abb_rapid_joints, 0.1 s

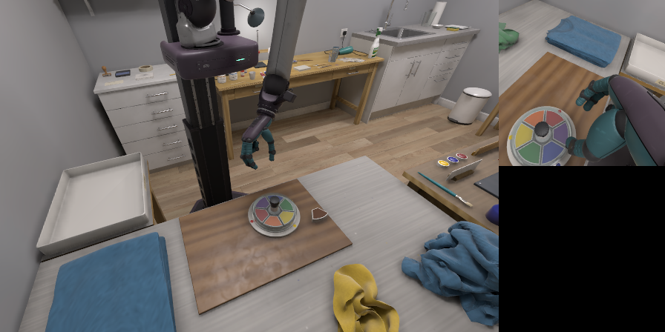R joints -34 64 -5 123 84 -37 49, 396 24 207, 41 3 -91, -2 -100 -4, 48, tips 14 15 124, 24 78 125, 7 78 125, -10 41 66, -21 40 59. Torso joints 951. Base. Camera 849 -267 638, -68 36 -64, 50 87 -3
MoveAbsJ [-33.8,63.7,-4.8,123.3,84.1,-37.0,49.3], vmax, fine, tool0;
g_MoveTo 48.4;
Set_thumb [14.4,14.7,123.8];
Set_index [23.8,78.2,125.0];
Set_middle [6.7,78.2,125.2];
Set_ring [-10.0,40.6,65.7];
Set_little [-21.2,39.6,59.4];
Set_torso [951.0];
Set_base [0.0,0.0,0.0];

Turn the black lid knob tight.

Stop;
